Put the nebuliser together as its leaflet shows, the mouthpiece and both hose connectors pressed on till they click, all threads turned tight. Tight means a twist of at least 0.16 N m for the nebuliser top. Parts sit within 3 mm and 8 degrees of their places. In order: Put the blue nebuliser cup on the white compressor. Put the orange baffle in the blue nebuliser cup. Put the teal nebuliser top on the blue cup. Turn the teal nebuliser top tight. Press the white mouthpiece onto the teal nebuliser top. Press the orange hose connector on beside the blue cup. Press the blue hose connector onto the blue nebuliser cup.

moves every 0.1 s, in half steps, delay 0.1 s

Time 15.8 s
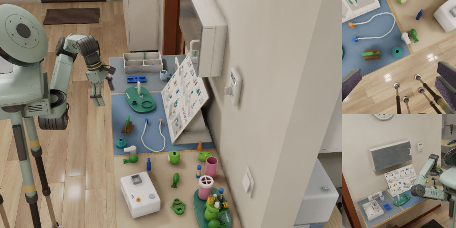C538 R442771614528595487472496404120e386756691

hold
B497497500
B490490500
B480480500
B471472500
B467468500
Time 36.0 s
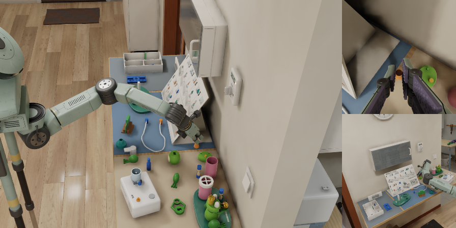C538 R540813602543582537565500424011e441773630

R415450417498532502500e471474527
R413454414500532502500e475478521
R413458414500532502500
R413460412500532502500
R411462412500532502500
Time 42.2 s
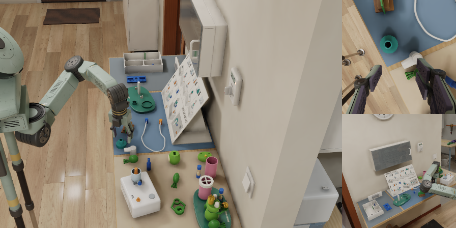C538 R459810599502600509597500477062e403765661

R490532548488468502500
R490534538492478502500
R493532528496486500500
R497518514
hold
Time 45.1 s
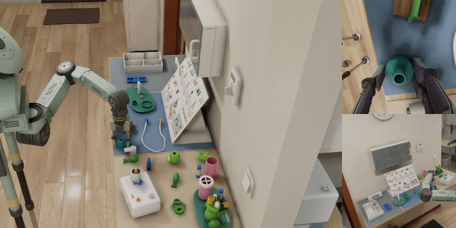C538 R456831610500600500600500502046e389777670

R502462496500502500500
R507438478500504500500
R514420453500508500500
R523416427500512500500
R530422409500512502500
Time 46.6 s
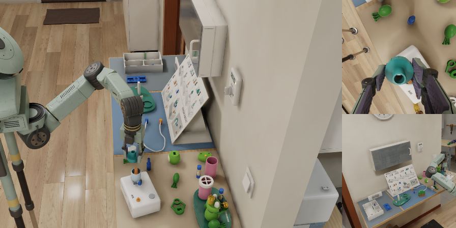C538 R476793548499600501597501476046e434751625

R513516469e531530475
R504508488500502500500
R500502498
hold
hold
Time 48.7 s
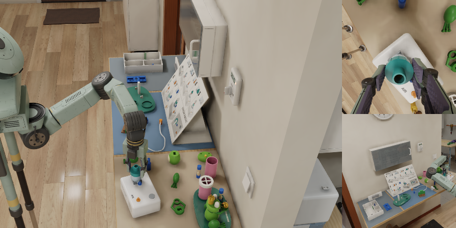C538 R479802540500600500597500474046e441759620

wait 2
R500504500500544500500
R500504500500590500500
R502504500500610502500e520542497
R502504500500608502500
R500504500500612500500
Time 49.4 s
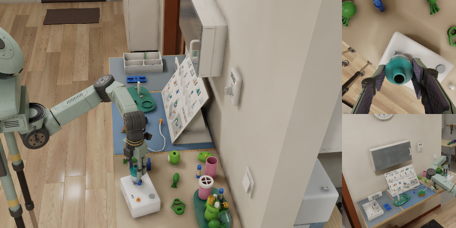C538 R478802540500600500571500430046e443764620

R500504500500610500500e502504500
R502504500500610500500
R502504500500610500500e498494500
R502504500500608500500
R500504500502610500500e500498498
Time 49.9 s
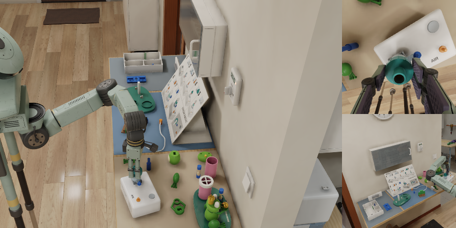C538 R478802540500600500477500403046e445767620

R500504500502612500500e498496500
R500504500500610500500
R502504500500610502500e500500500
R502504500502612502500
R500504500502608500500e500498500
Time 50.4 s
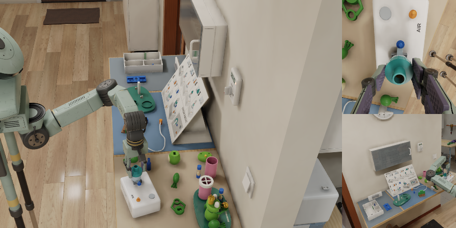C538 R479802540500600500405500469046e445767620

R500504500500610500500e498496502
R500504500500608500500e500500500
R500504500502610500500e498496500
R500504500502612500500
R500504500500608500500e500502502
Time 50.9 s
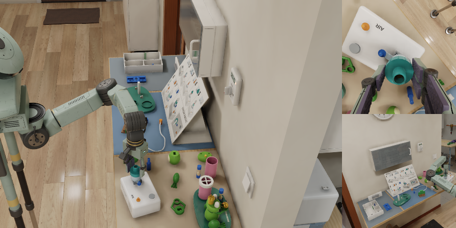C538 R479802540500600500424500564046e445766620

R500504500500610502500e500500500
R500504500502608500500e502502498
R500504500502612500500e498496500
R500504500502612500500
R500504500500610500500
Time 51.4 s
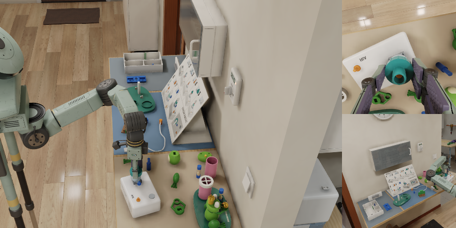C538 R479803540500600500514499599046e445767620

R500504500500602500500e500500502
R500504500500566500500
R500504500500524500500e494488504
hold
hold
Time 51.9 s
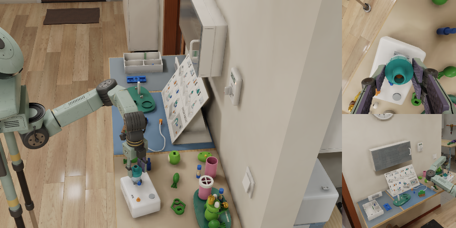C538 R478803540500600500574500567046e445767620

R500500500
hold
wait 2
R500500500500500500511
hold
hold
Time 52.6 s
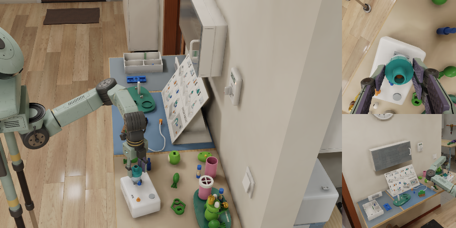C538 R479803540500600500574500567051e445767620

hold
R500500500500498500500
R500502500500464500500
R500504502500418500500
R500502502500394500500
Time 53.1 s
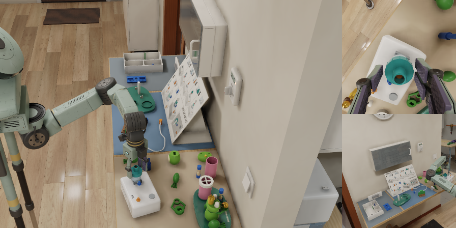C538 R479803540500600500560500580057e444766620

R502500500500390498500
R500500500500390498500
R500500500500388500500e494486500
R500500500498388500500
R502500500500390500500e498498500
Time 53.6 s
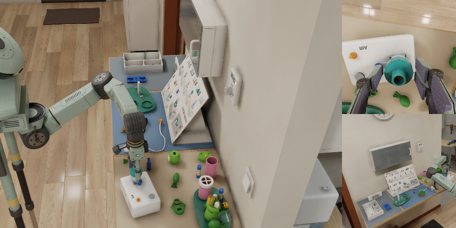C538 R479803540500600501462499593057e441759620

R500498500500390498500e500500498
R500500498500388498500e502506500
R500500500500388500500e498496500
R500500500498390500500e502504502
R500500500500390498500e500500502
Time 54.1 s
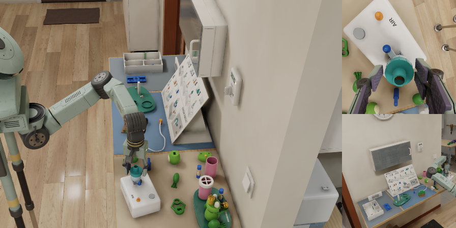C538 R479803540500600501401500515057e441758620

R500502500500388500500e502504500
R500500500500388500500e498498500
R500500500500390498500e502504500
R500500502500388498500e498498502
R500500500498388500500e502504502
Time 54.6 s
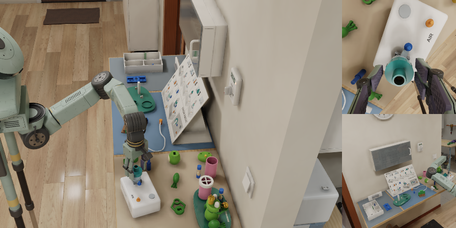C538 R479803540500600501437501422057e441758620

R500500500500390500500e500500500
R500500500500388500500e502504500
R500500500500388498500e498498500
R500500500500390498500e502504500
R500500500500428500500e506512500
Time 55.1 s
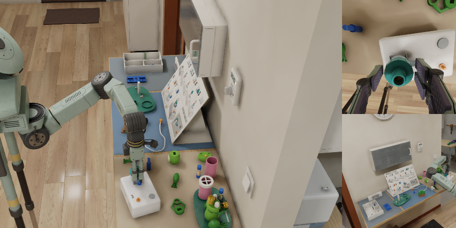C538 R479803540500600501536500407057e441759620

R500500500500472500500
hold
hold
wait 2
R500500500500500500484
hold
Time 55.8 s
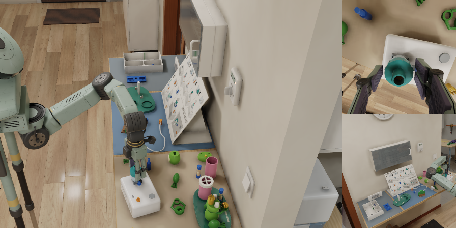C538 R479803540500600501555500417057e441760620

hold
hold
hold
hold
R500500500500500500492
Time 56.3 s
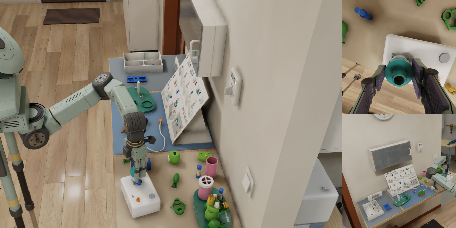C538 R479803540500600501555500417046e441760620

hold
R500500500500516500500
R500500500500556502500
R500500500500588502500
R500500500500600502504
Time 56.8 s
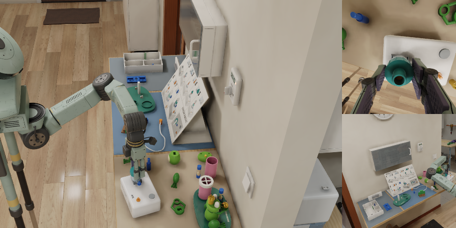C538 R479803540500600501540501408046e442761620

R498500500500602500500
R498500500500602500500e508518498
R498500500502600502500e504506496
R500502500502602502500
R500502502502604502500e498494500
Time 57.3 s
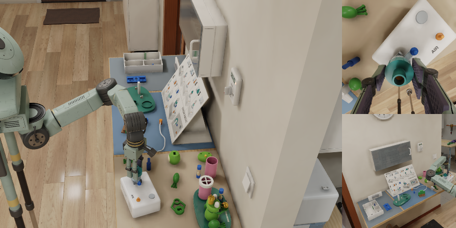C538 R479803540501600501449501414046e445767620

R500500502500600502500
R500500502502602502500e502504498
R500502502502602502500e498494498
R500500502502602500500
R500500502502602500500e500498500
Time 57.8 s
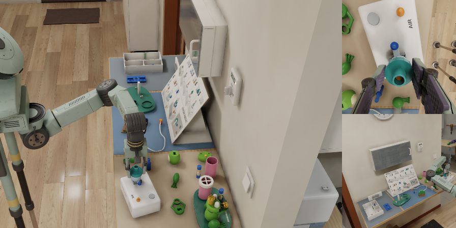C538 R479803540500600500400500493046e445767620

R500502502502604500500e498494500
R500500502502602500500
R502500502502600500500e498496500
R502500502502604502500
R502500502502596500500e504506496
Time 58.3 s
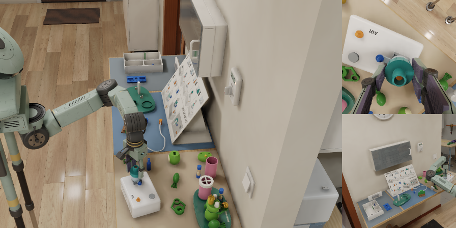C538 R478803540500600500436500577046e445767620

R502502500502580500500e496488500
R502500500502568498500
R502500502500556498500e498498502
R502500502500546500500
R502500502500540500500
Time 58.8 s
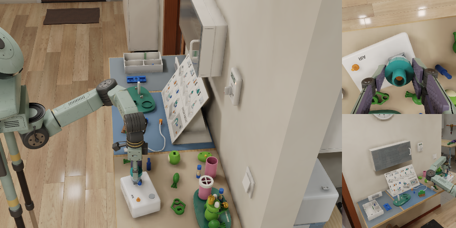C538 R478804540500600501503499600046e445767620

R502500500502534498500
R502500500502528498500
R502500502502522498500e496488500
R502500502500516498500
R502500502500510498500e494488504
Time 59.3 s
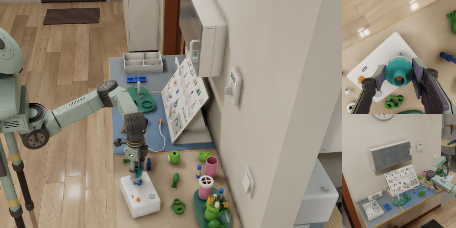C538 R478804540500600501532500595046e445768620

R502500500502508498500
R502500500502506498500
R502500502500506500500e496492502
R502500502500506500500
R502500502502506498500
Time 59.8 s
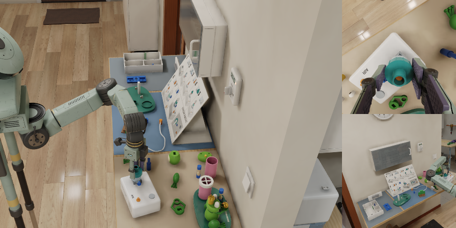C538 R478804540500600500538500592046e444766620

R502500500502506498500
R502500500502506498500
R502500502500506498500
R502500502500506498500
R502500502500506500500
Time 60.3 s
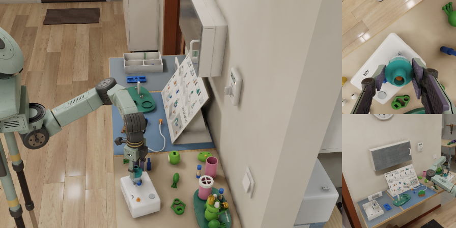C538 R478804540500600500543500590046e444766620

R502500500502510500500
R502500500502514498500
R502500500500514498500
R500500500500496500500
hold
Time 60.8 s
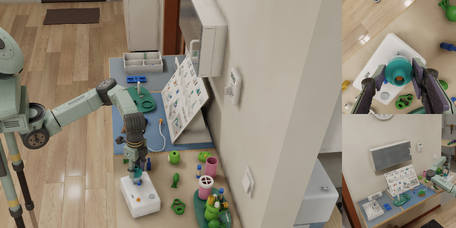C538 R478804540501600500550499586046e445767620

hold
hold
hold
R500500500500500502512
hold
hold
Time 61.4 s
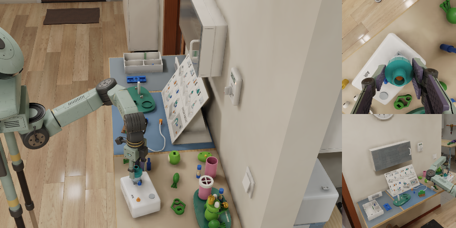C538 R478804540500600501547499588047e445767620

hold
hold
hold
R500486500
R500458500
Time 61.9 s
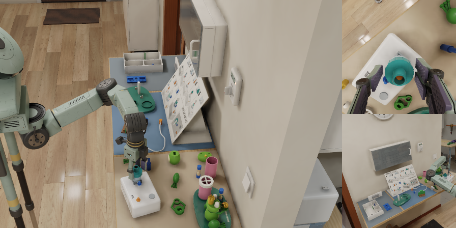C538 R478803540499600501547500588058e445767620

R498442502500492500500
R498446504500478502500
R496462512502460504500
R495470522504444508500
R491480534502432510500
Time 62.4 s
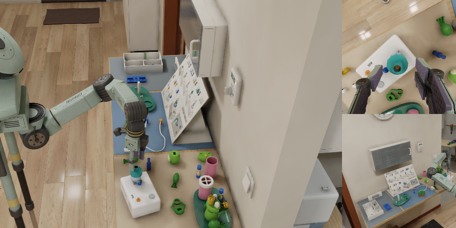C538 R478791542497600501526500596058e443760618

R490490540500424510500
R488500544498420512500
R488506542498420512500e464486547
R490510542496418512500e458486552
R490512540494420510500e464504557
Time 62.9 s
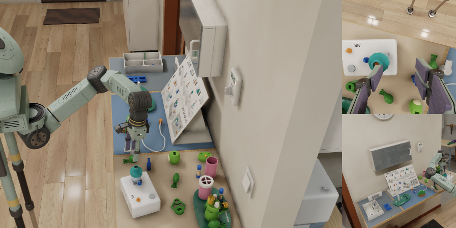C538 R475790553488599494456500590058e435755627

R490514540492422510500e470524561
R490518540492422508500e461524562
R490518540490418506500e459534566
R490518538490420506500e453528562
R492520538488420504500e441520562
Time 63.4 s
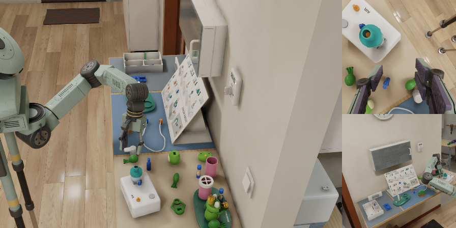C538 R472794563492597477406501535058e425760643

R492522538488420502500e442528560
R492520538488420500500e436522553
R494522538488422500500
R494522538490420498500
R492522538490420496500e427500535
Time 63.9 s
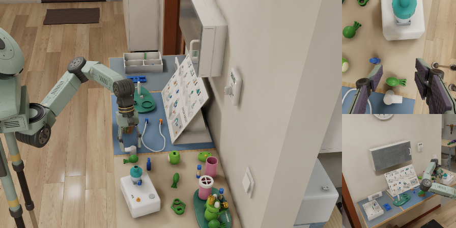C538 R470800574514594468408500461058e407765659

R492524538490422492500e435504527
R494526538492420492500e441500522
R492524538494418492500e453494512
R492524538494420490500e470502509
R494524538496422490500e482496505
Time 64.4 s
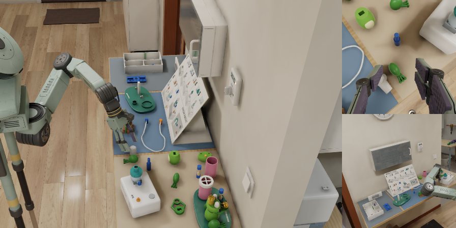C538 R468807584541590482459501409058e390764666

R495522534496430490500e500500500
R495520530498440492500e516508499
R495520528500450494500e524514499
R497520526502462494500e518506497
R497522522502474496500
